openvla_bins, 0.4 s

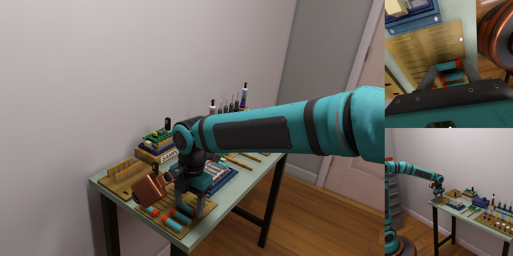R -10 218 776, -6 90 44, 79 31 -53, 63. Camera 1348, 6 -89 -45

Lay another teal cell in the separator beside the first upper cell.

141 88 135 128 128 128 139
